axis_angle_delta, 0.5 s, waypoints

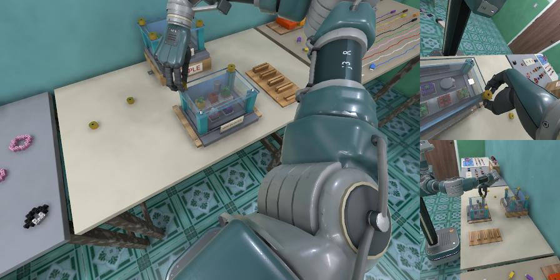R 469 -258 120, 0 0 -100, -47 88 0, 18, tips 14 30 124, 24 64 125, 6 63 125, -10 40 61, -21 40 54. Base. Head -41 57. Camera 107 -51 455, 41 -36 -84, -65 -76 0

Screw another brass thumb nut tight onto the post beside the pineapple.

position: 0.0 0.1 0.0; rotation: 0.01 0.00 -1.00 61.6; gripper: 0.5; thumb: 0.2 0.3 0.0; index: -0.1 -0.1 0.0; middle: 0.0 -0.1 0.0; ring: 0.0 0.1 0.0; little: 0.0 0.0 0.0
base: 0.0 0.0 0.0
